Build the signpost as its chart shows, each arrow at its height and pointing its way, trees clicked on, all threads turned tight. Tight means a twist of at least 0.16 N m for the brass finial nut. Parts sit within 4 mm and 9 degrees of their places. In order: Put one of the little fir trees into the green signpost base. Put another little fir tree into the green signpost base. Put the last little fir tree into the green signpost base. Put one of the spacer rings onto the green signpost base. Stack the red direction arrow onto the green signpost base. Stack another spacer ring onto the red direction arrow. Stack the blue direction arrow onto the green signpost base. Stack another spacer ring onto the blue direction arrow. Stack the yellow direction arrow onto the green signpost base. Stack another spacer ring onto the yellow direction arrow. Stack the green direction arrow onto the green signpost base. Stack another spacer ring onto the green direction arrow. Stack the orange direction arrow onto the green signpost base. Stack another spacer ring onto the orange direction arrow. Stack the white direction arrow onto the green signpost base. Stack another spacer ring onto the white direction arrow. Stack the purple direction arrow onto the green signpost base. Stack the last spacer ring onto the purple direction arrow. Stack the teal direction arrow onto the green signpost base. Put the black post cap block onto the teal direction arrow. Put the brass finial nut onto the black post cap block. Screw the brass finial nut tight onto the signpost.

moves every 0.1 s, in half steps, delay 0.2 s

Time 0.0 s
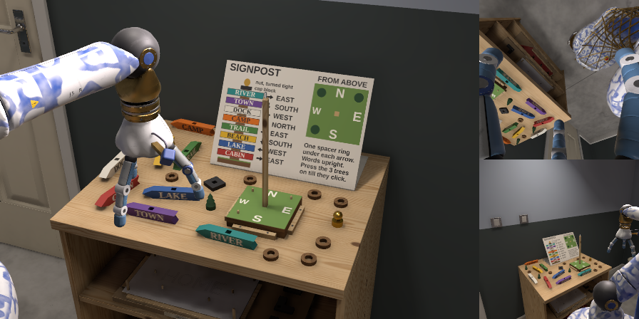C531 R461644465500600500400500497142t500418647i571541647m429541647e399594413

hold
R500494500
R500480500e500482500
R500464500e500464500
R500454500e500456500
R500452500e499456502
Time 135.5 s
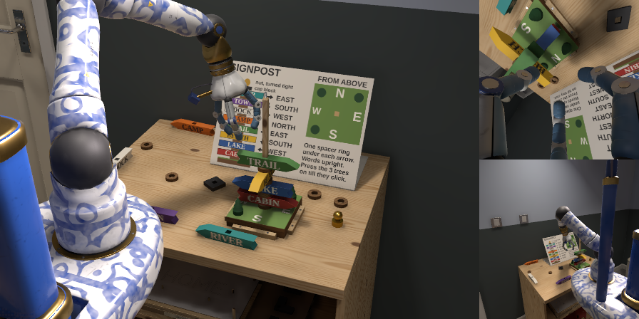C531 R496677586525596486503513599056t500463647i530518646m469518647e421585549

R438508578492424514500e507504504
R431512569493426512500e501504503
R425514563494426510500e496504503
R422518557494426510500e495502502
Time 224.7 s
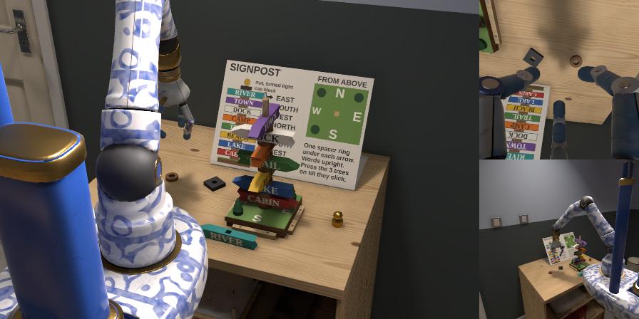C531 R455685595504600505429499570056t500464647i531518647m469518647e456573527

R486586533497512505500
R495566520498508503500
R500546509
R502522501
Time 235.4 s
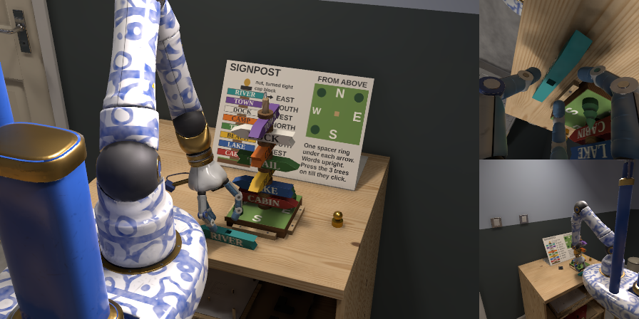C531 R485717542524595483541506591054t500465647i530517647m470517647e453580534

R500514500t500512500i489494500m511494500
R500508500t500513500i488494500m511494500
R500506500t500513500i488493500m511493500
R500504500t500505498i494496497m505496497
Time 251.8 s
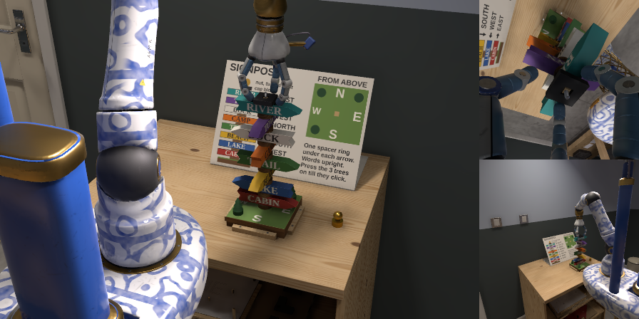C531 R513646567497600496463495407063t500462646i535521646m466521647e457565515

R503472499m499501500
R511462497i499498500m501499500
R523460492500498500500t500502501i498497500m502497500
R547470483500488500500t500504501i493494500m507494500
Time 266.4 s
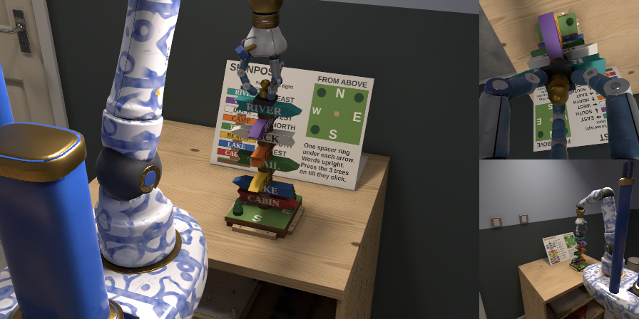C531 R512642564499600500450500587036t500474646i523513646m478513646e469560498

R500500500500394500500
R500500500500406500500
R500498500500424500500t500502500i498499500m502499500
R500498500500456500500t500504500i496498500m504498500
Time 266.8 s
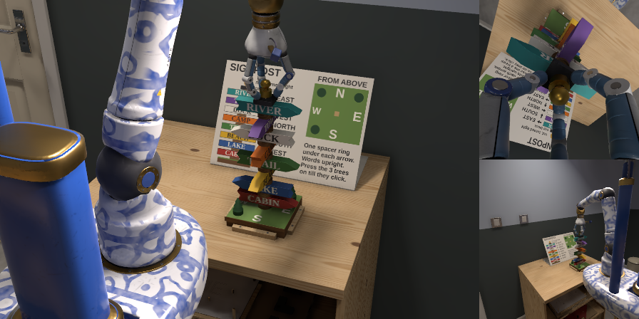C531 R512642564499600500403499523036t500474646i523513646m478513646e470560497

Rt500504500i496498500
Rt500504500i496498500m504498500
Rt500504500i496498500m504498500
Rt500502499i497498499m503498499
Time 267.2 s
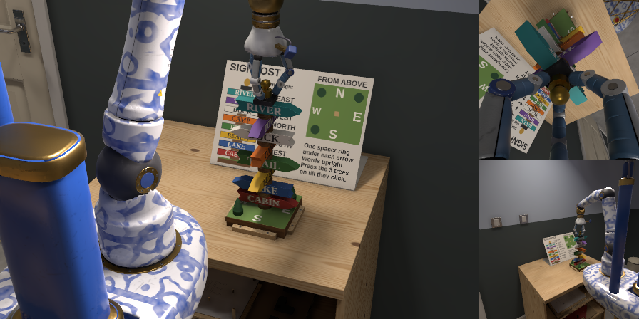C531 R512642564499600500400499495028t500478646i519511646m481511646e471560496

Rt500507497i491495496m509495496
Rt500511495i485492492m514492492
R500500500t500512494i485491491m515492491
R500500500m514492492
R500500500500506500500t500511495
R500500500500532500500t500508497i489494495m510495495
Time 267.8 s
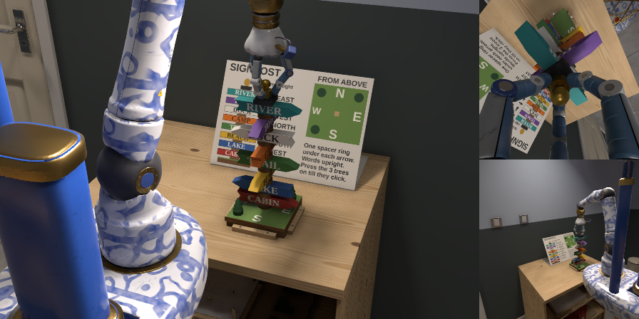C531 R512642564499600500400499496021t500481646i517509646m484509645e471560496

R500500500500562500500
R500500500500586500500m510494495
R500500500500602500500t500510496i486493493m511493494
R500500500500610500500t500512495i484492492m513492493
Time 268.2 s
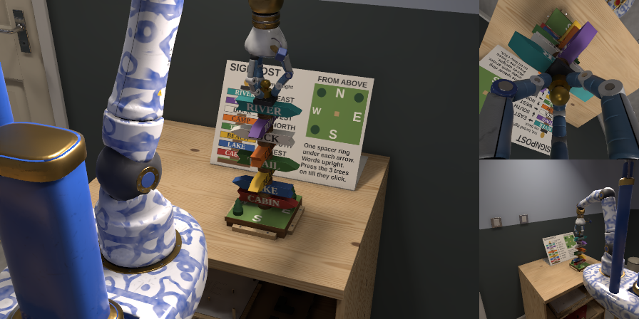C531 R512642564499600500404499528022t500481646i517509646m485509645e471560497

R500500500500610500500t500513494i483492491m515491492
R500500500500608500500
R500500500500608500500
R500500500500606500500
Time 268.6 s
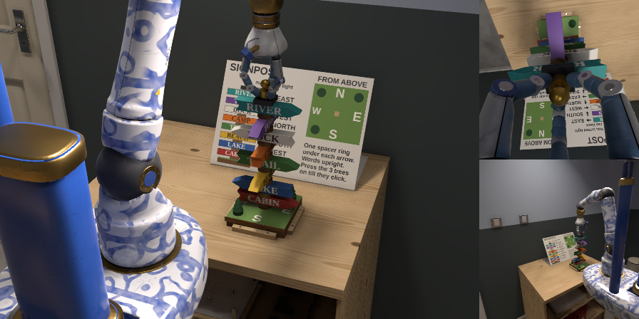C531 R512642564499600500456500590021t500481646i517509646m484509645e469560497

R499500502500608500500
R499500502500608500500
R500500500500608500500
R500500500500610500500
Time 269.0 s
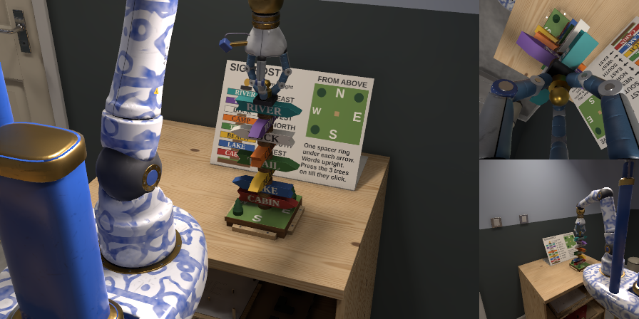C531 R512642564499600500535501594021t500481646i517509646m484509645e468560499

R500500500500608500500
R499500502500608500500
R499500502500608500500
R500500500501608498500
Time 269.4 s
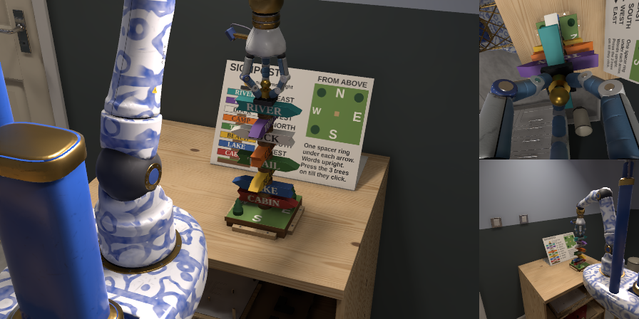C531 R512642564499600500593501537021t500481646i516509646m484509645e467560500

R500500500501608498500
R502500501500608500500
R502500501500610500500
R500500500500608500500
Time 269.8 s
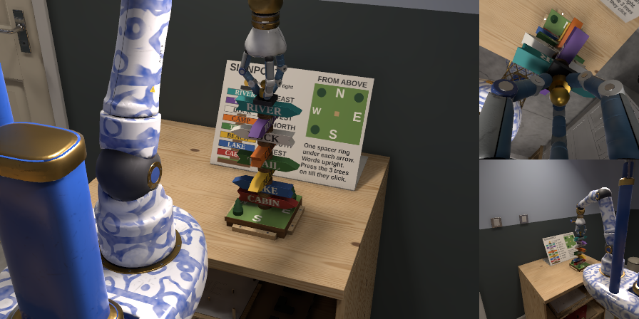C531 R512642564499600500590501456021t500481646i516509646m484509646e465560500

R500500500500608500500
R500500500500608500500
R500500500500606500500
R500500500500594500500
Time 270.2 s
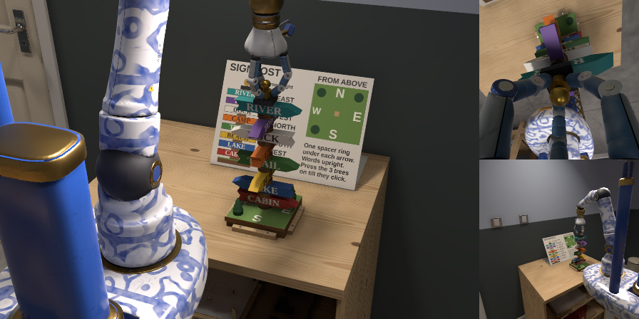C531 R512642564499600500529501404021t500481646i516509646m484509646e464560502

R500500500498578499500
R500500500498544499500
R500500500500514500500
hold
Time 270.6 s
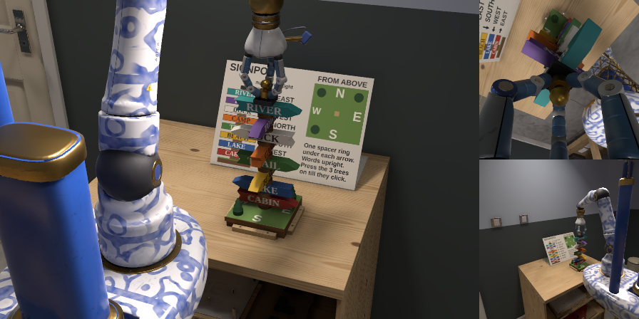C531 R512642564499600500465500406021t500481646i516509646m484509645e462560503

hold
Rt500506497i491495496m508495496
Rt500499500i499500500m501500500
Ri501500500m499500500
Rt500499500i501501500m499501500
Rt500498500i501501500m498501500
Rt500497500i502501500m498501500
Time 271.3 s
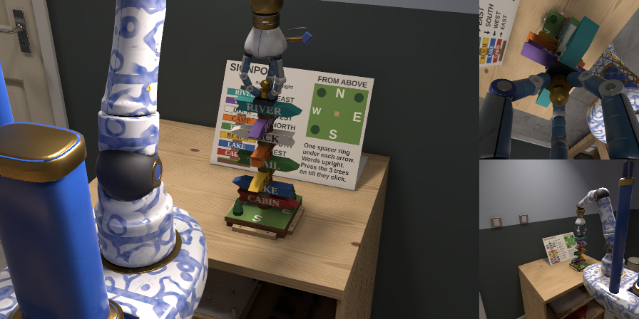C531 R512642564499600500463500407025t500479646i518510646m482510646e462560503

Ri503502500m498502500
Rm497502500
Rt500498500
Ri501501500m498501500
Ri501501500
Rt500499501m499501501
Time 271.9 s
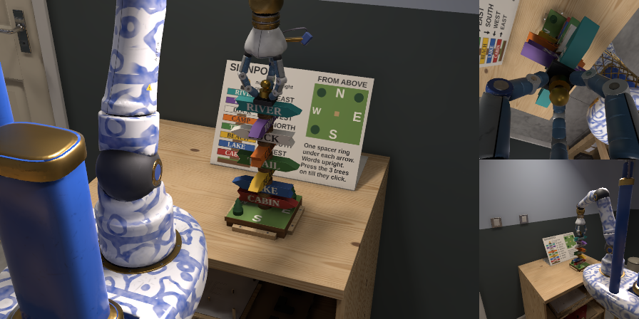C531 R512643564499600500463500407033t500476646i521512646m479512646e462560503

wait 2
R500498500500484500500
R500498500500452500500
R500500500500424500500
R500500500500406500500
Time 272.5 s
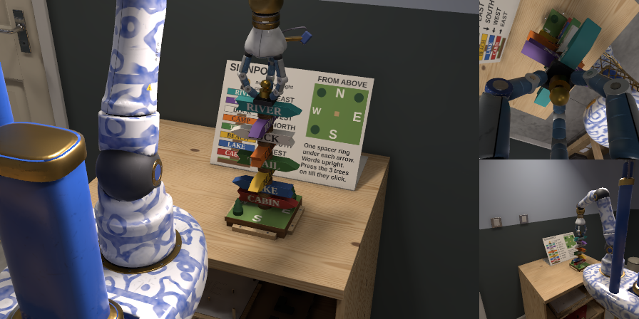C531 R512642564499600500473500404035t500474647i522513646m478513647e462560503

R501498498500396500500
R501498498500392500500
R500500500500390500500
R500500500502392501500
